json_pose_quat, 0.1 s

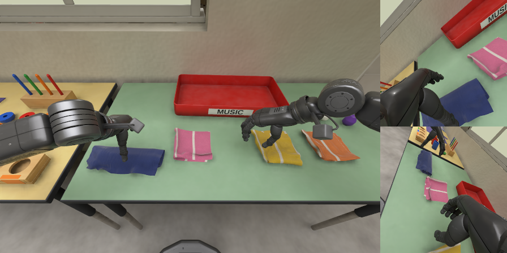R 439 -207 123, -3 4 -100, 50 86 2, 41, tips 15 19 125, 21 75 126, 4 75 125, -13 76 122, -28 78 110. L 441 194 112, 0 0 -100, -100 1 0, 96, tips 15 12 123, 21 -104 125, 4 -106 125, -13 -107 122, -28 -104 102. Base. Head 0 40. Camera 141 1 512, 68 0 -74, 0 -100 0
{"right": {"position": [0.439, -0.207, 0.123], "rotation": [0.021, -0.260, -0.965, -0.016], "gripper": 0.041, "thumb": [0.015, 0.019, 0.125], "index": [0.021, 0.075, 0.126], "middle": [0.004, 0.075, 0.125], "ring": [-0.013, 0.076, 0.122], "little": [-0.028, 0.078, 0.110]}, "left": {"position": [0.441, 0.194, 0.112], "rotation": [0.002, 0.704, -0.710, 0.000], "gripper": 0.096, "thumb": [0.015, 0.012, 0.123], "index": [0.021, -0.104, 0.125], "middle": [0.004, -0.106, 0.125], "ring": [-0.013, -0.107, 0.122], "little": [-0.028, -0.104, 0.102]}, "base": [0.000, 0.000, 0.000], "head": [0.001, 0.698]}

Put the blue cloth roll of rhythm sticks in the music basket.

{"right": {"position": [0.439, -0.206, 0.123], "rotation": [0.021, -0.261, -0.965, -0.016], "gripper": 0.042}, "left": {"rotation": [0.001, 0.704, -0.710, -0.001], "thumb": [0.015, 0.013, 0.123], "index": [0.021, -0.106, 0.125], "middle": [0.004, -0.107, 0.126], "ring": [-0.012, -0.107, 0.122], "little": [-0.029, -0.104, 0.102]}, "base": [0.003, 0.026, -0.002]}
